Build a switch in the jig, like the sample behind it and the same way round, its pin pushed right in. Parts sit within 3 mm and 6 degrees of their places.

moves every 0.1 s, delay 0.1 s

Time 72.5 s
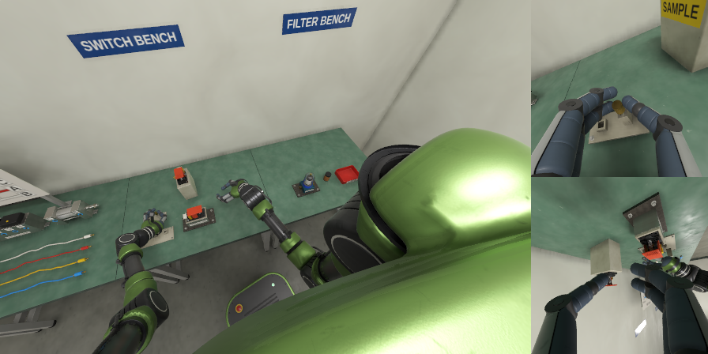C555 R445682361420557516480500402030t500476645i512523647m488523647e543652269 L355711346463542583589543517006t500512646i512489647m488487648e417644243

Lt500499500i500501500m500504499
Lt500495498i500502498m500508498
Lt500490495i500505496m500511496
Lt500488494i500507496m500512496
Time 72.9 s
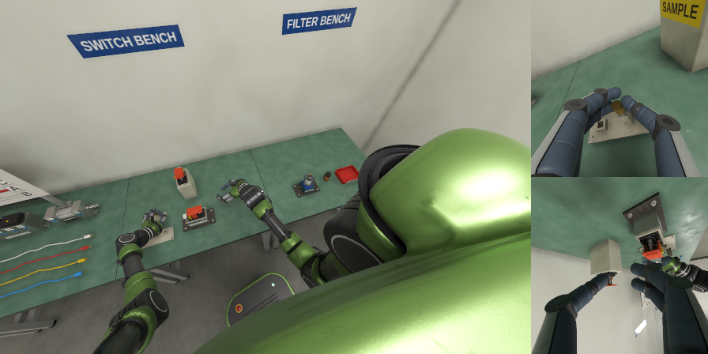C555 R445682361420557516480500402030t500476645i512523647m488523647e543652269 L355711346463542583589543517003t500510646i512494647m488487647e417644242

Lm500512495
Lm500513495
hold
hold
L501492499
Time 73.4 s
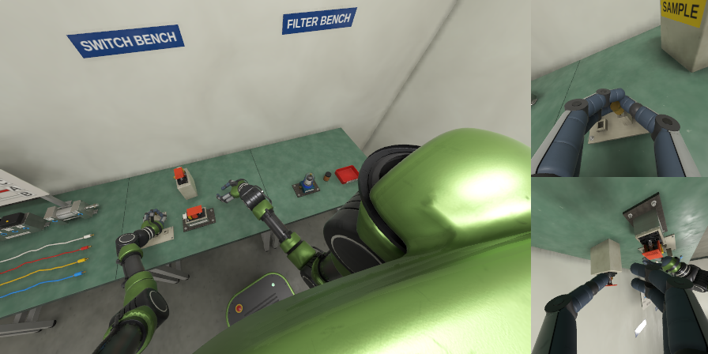C555 R445682361420557516480500402030t500476645i512523647m488523647e543652269 L355711346463542583589543517000t500508645i512498644m488487647e417644242

L501484499
L501472499
L503466498500501503500
L512463492500508515500
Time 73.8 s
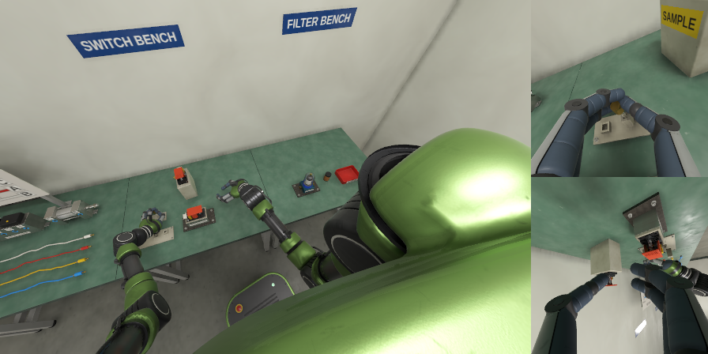C555 R445682361420557516480500402030t500476645i512523647m488523647e543652269 L355706346463542583588543517000t500508644i512498644m488487647e419645241

L524467485500515529500
L534477479497522540500
L538488476494525544500
L538496477490527544500
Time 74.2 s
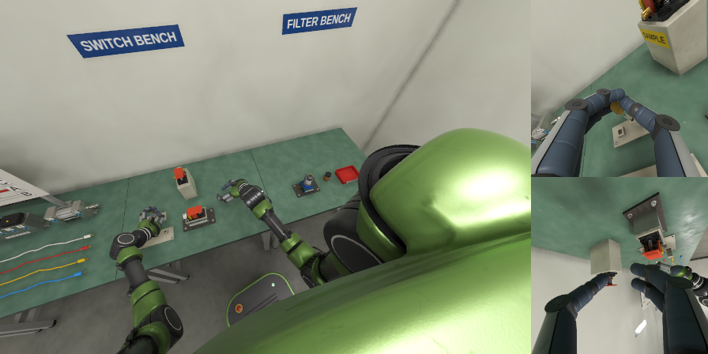C555 R445682361420557516480500402030t500476645i512523647m488523647e543652269 L363696342466533588572570502000t500508644i512498644m488487647e427649233

L535501478488528544500
L533503480487529543500
L531504481486529542500
L530504482485529540500
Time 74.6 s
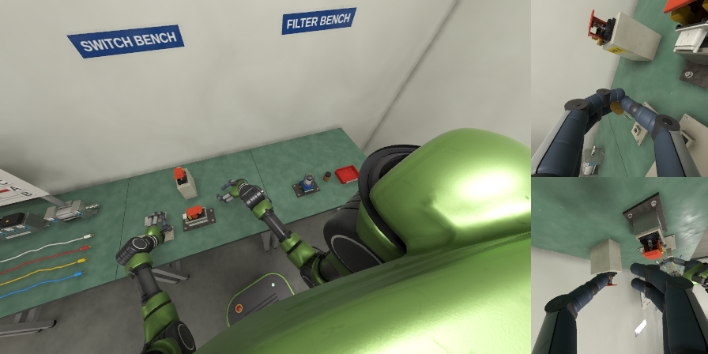C555 R444682361420557516480500402030t500476645i512523647m488523647e542652269 L374696335480531593525593474000t500508644i512498644m488487647e437652224

L529504483483529540500
L529504483483530539500
L528504484482531539500t500492496m500514494
L528505484481531538500
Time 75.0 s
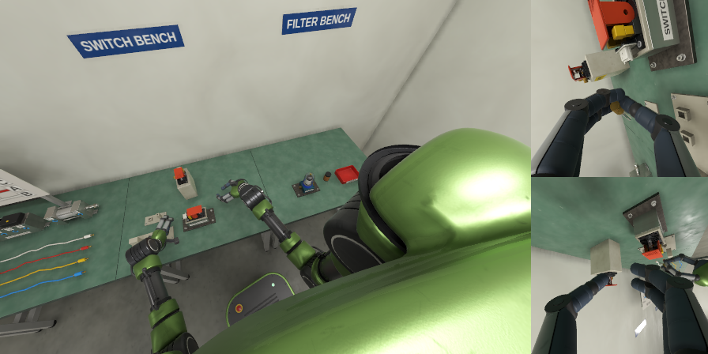C555 R444682362420557516480500402030t500476645i512523647m488523647e542652269 L384698329495543590470585457000t500508644i512498644m488487647e443652218

L529505485480531537500
L529506486480532537500
L530506486480532536500
L532507486479532536500
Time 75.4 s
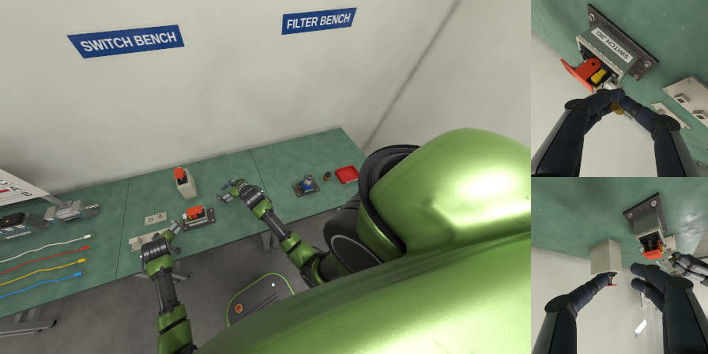C555 R444682362420557516480500402030t500476645i512523647m488523647e542652269 L394701324503563578423551461000t500508644i512498644m488487647e447652212

L534508486479532535500
L536509487479533534500
L537511489480533533500
L533511498482530530500
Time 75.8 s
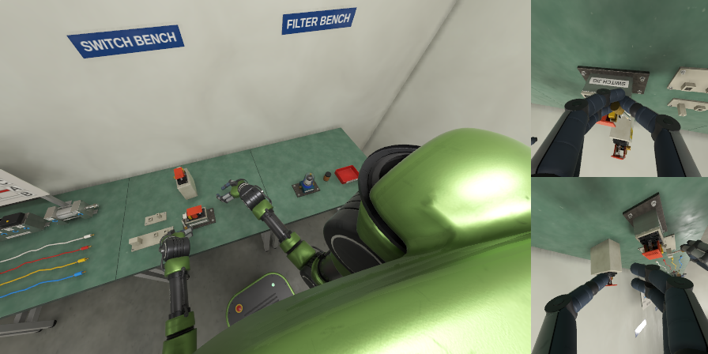C555 R444682362420557516480500402030t500476645i512523647m488523647e542652269 L405704319500581558401508488000t500508644i512499644m488487647e448652207

L526511508485525526500
L515508514490516517500
L506505513
L500502508
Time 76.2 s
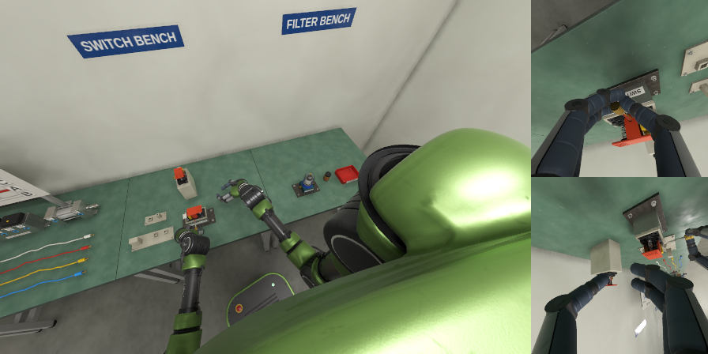C555 R444682362420557516480500402030t500476645i512523647m488523647e542652269 L413708321490589545403481516000t500508644i512499644m488487647e446652207

hold
hold
hold
hold
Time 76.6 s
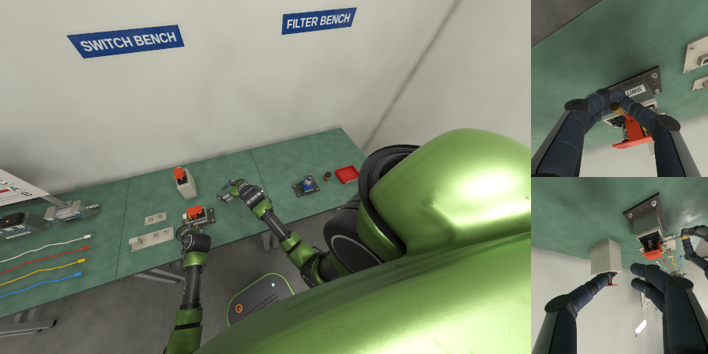C555 R444682362420557516480500402030t500476645i512523647m488523647e542652269 L413708323489589545403480517000t500508644i512499644m488487647e445652210

hold
L500500501500501500500
L499500502500502500500
L498500503
L497499504500502500500
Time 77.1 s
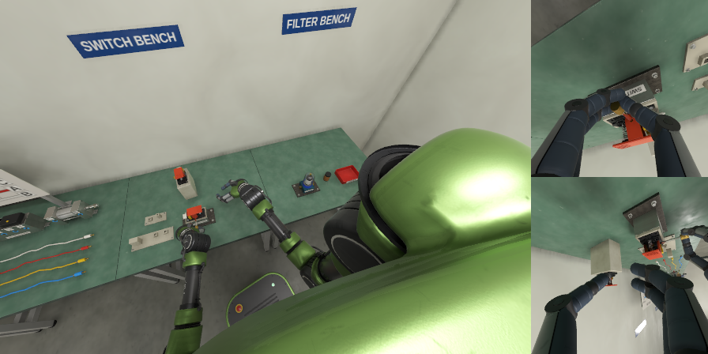C555 R444682362420557516480500402030t500476645i512523647m488523647e542652269 L413708323490589545404480518000t500508644i512499644m488487647e445652210

L497499505t500492497m500515494
L498500506
L499500506
L499500506
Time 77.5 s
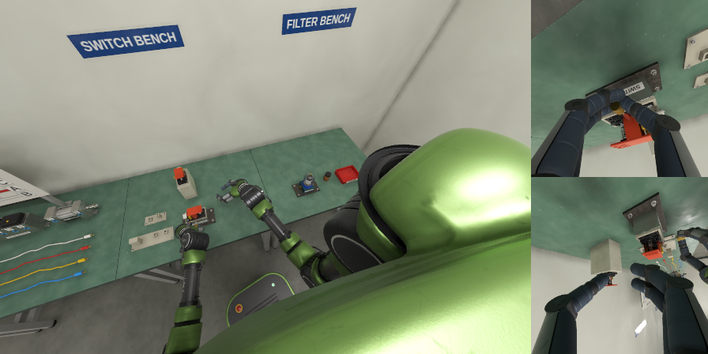C555 R444682362420557516480500402030t500476645i512523647m488523647e542652269 L412708325491589545404480519000t500508644i512499644m488487647e445652212

L498499506
L498499506
L498499506
L498500506
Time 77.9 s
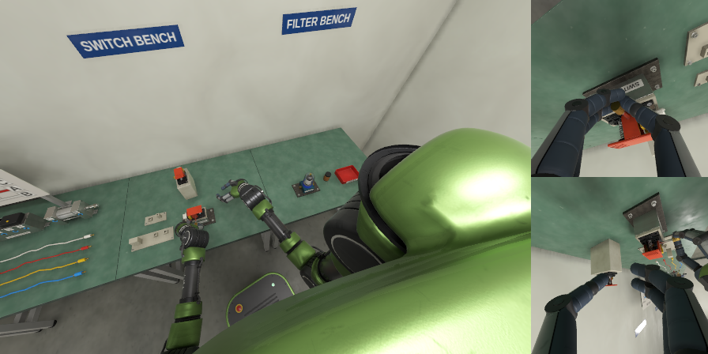C555 R444682362420557516480500402030t500476645i512523647m488523647e542652269 L411708327491589545404480519000t500508645i512499644m488487647e445652214

L498499507
L498499507
L498499506
L499500504
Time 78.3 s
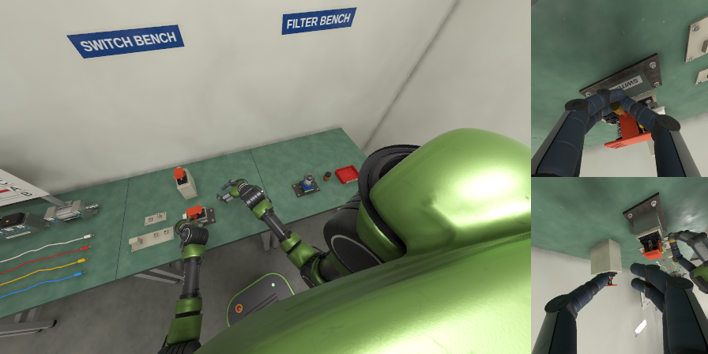C555 R444682362420557516480500402030t500476645i512523647m488523647e542652269 L410708330491589545404480519000t500508645i512499644m488487647e445652216

L499500503
hold
hold
hold
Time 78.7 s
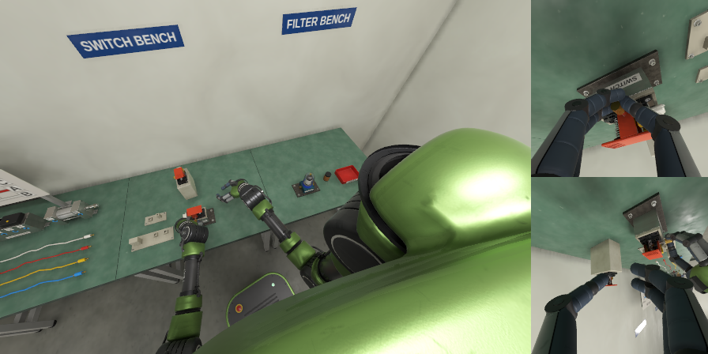C555 R444682361420557516480500402030t500476645i512523647m488523647e542652269 L410709331491589545404480519000t500508645i512499644m488487647e444652218

L500499500t500493498m500512495
Lt500497499i500501500m500505498
Lt500501500i500499500m500499500
Lt500502500i500498500m500498500
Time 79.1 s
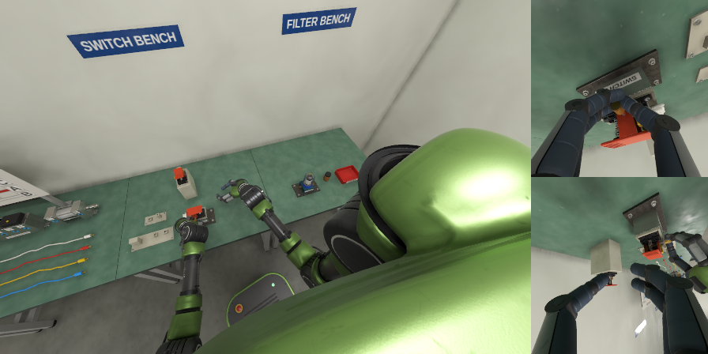C555 R444682361420557516480500402030t500476645i512523647m488523647e542652269 L410709331491589545404480519000t500509645i512499644m488487647e444652218

Lt500503500i500496500m500497500
L501499499t500504499i500495500m500497499
L502499494t500507500i500490502m500495500
L503499489i500490502m500498499
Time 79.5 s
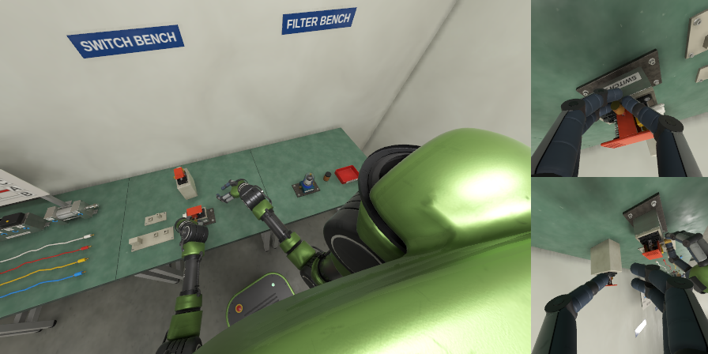C555 R444682361420557516480500402030t500476645i512523647m488523647e542652269 L410708331491589545404480519006t500513645i512494644m488484647e444652218

L501498486i500491502m500500499
L497497487m500501500
L493496490i500497501m500501500
L492496494i500498501
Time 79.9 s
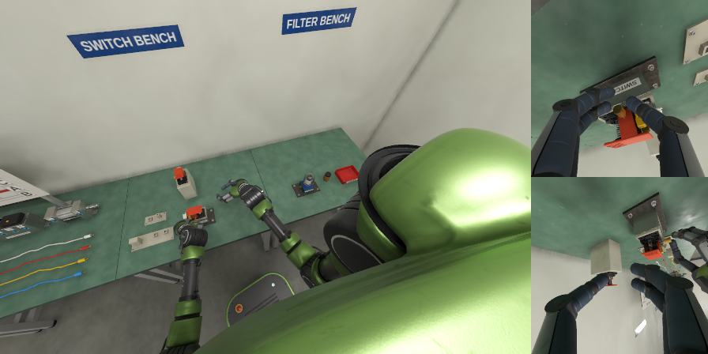C555 R444682362420557516480500402030t500476645i512523647m488523647e542652269 L410708328491589545404480519017t500518645i512485646m488482647e445652215

L494497496
hold
hold
hold
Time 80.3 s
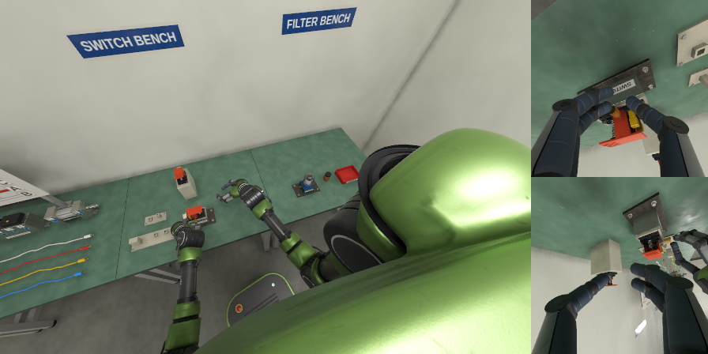C555 R444682362420557516480500402030t500476645i512523647m488523647e542652269 L408707327491589545404480519017t500518645i512484647m488483647e445652214

hold
L499499501
L499499504
L498499506
L498500506
L497500506
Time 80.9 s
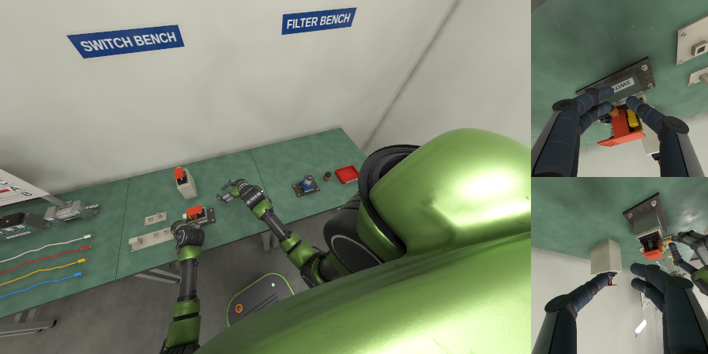C555 R444682362420557516480500402030t500476645i512523647m488523647e542652269 L407707328491589545404480519017t500518645i512484647m488483647e445652215

L497500506
L498499506
L499499505
L499499503
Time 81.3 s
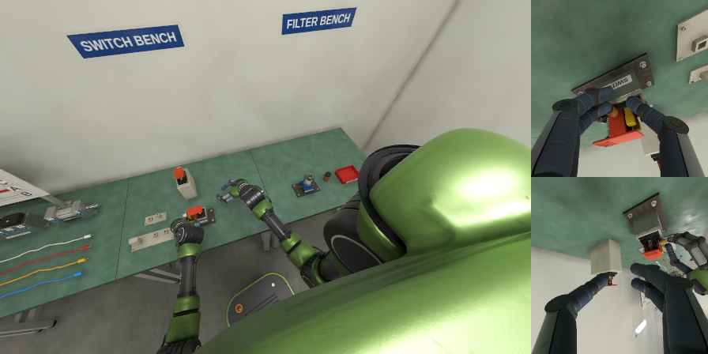C555 R444682362420557516480500402030t500476645i512523647m488523647e542652269 L406707330491589545404480519017t500518645i512484647m488483647e445652217

hold
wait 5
Lm500502500
hold
L500500500
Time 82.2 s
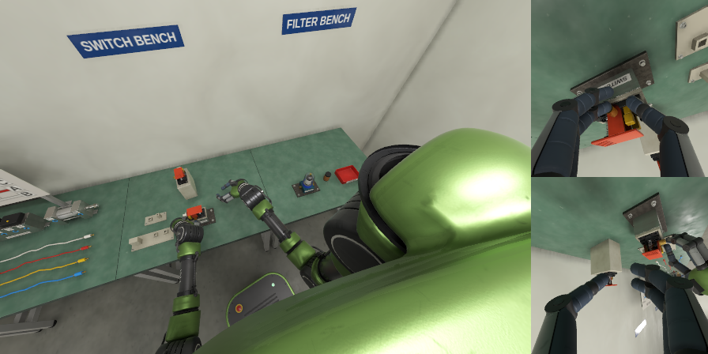C555 R444682362420557516480500402030t500476645i512523647m488523647e542652269 L406707331491589545404480520017t500518645i512484647m488482647e444652218

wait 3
Lm500503499
hold
hold
L500499501
hold
L500499500
L503499493
L505498484t500504500i500496500m500500499
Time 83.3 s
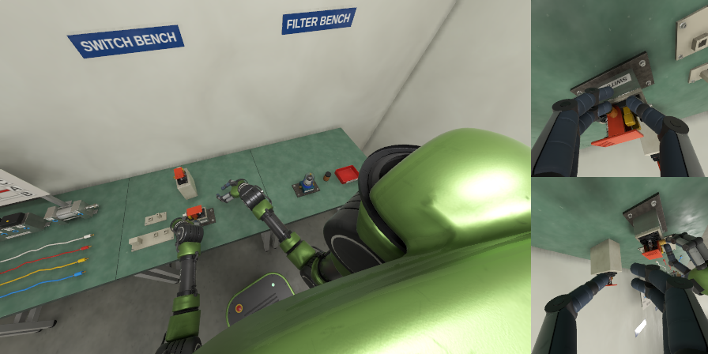C555 R444682362420557516480500402030t500476645i512523647m488523647e542652269 L406707331491589545404480520017t500518645i512484647m488482647e444652218

L505491473t500512500i500487500m500489500
L503482466t500520500i500480500m500479500
L499472464t500517500i500482500m500481500
L496468466t500511500
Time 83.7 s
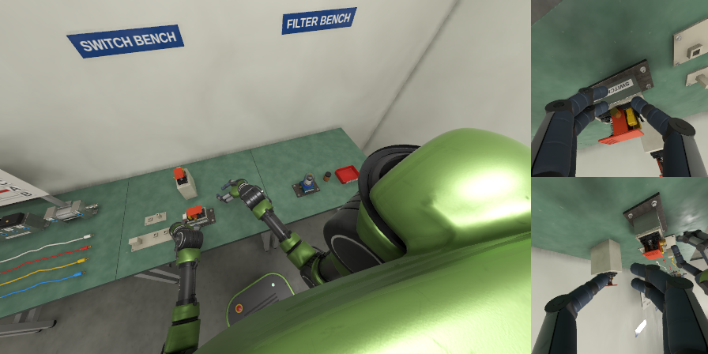C555 R444682361420557516480500402030t500476645i512523647m488523647e542652269 L407705324491589545404480519037t500528645i512473647m488475646e446652211

L495470472m500494500
L496476478
L498485487
L499493493
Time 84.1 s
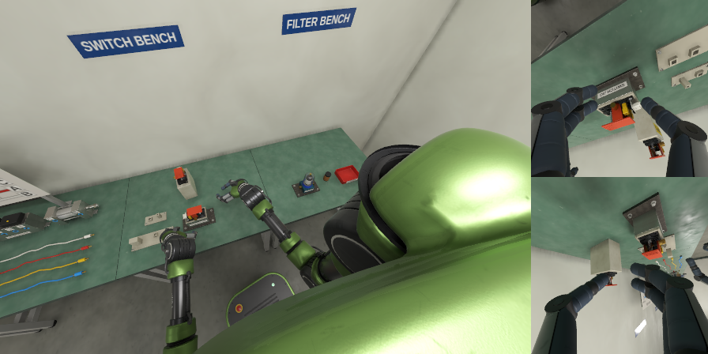C555 R444682362420557516480500402030t500476645i512523647m488523647e542652270 L406695314491589545404480519059t500539645i512462647m488462646e448651202

hold
hold
hold
hold
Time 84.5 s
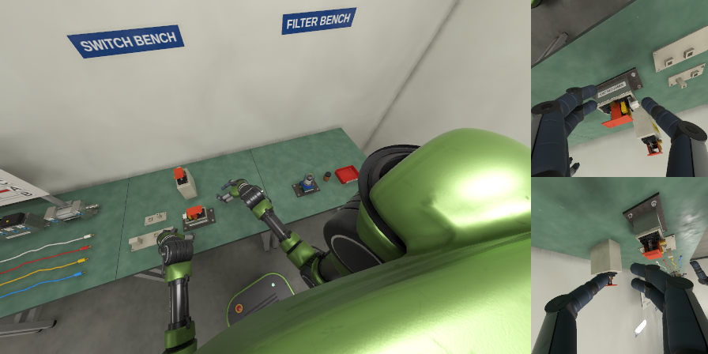C555 R444682362420557516480500402030t500476645i512523647m488523647e542652269 L405693313491589545404480519060t500539645i512462647m488462646e449651200

hold
hold
hold
hold
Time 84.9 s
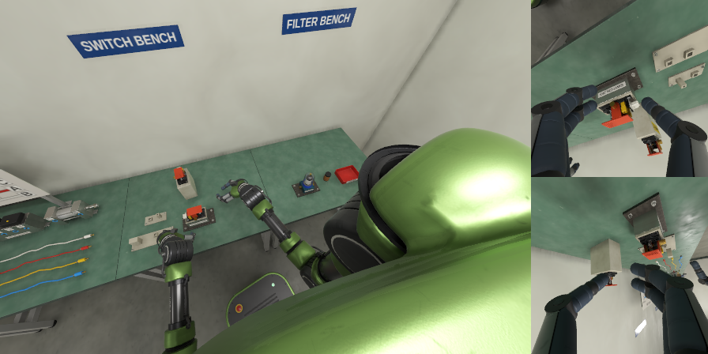C555 R444682362420557516480500402030t500476645i512523647m488523647e542652269 L405694313491589545404480519060t500539645i512462647m488462646e449651200

hold
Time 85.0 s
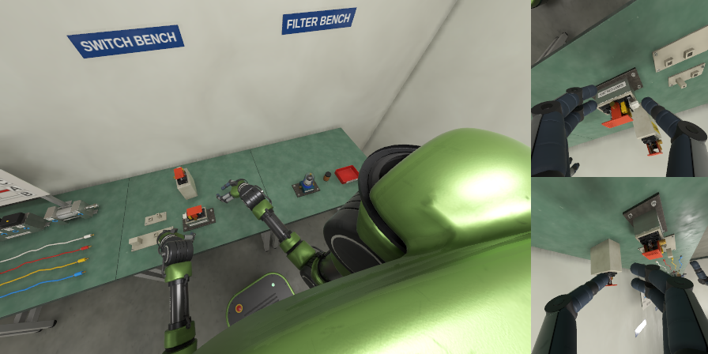C555 R444682362420557516480500402030t500476645i512523647m488523647e542652269 L405694313491589545404480519060t500539645i512462647m488462646e449651200

hold
hold
hold
hold
L501499499
done
